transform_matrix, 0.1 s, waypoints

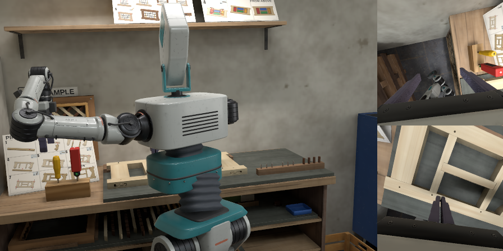R 420 -108 135, -1 -1 -100, -24 -97 1, 5. L 331 419 308, 0 0 -100, 88 -47 0, 128. Base. Camera -1072 835 620, 78 -60 -19, -62 -79 -4
right matrix: 0.971 -0.237 -0.007 0.420 -0.238 -0.971 -0.007 -0.108 -0.005 0.008 -1.000 0.135; gripper: 0.005
left matrix: 0.473 0.881 0.004 0.331 0.881 -0.473 0.000 0.419 0.001 0.003 -1.000 0.308; gripper: 0.128
base: 0.000 0.000 0.000

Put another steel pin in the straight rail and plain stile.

right matrix: 0.970 -0.243 0.000 0.441 -0.243 -0.970 0.001 -0.022 -0.001 -0.001 -1.000 0.133; gripper: 0.000
left matrix: 0.485 0.875 0.005 0.331 0.875 -0.485 -0.004 0.419 -0.001 0.006 -1.000 0.306
base: 0.000 0.000 -0.001
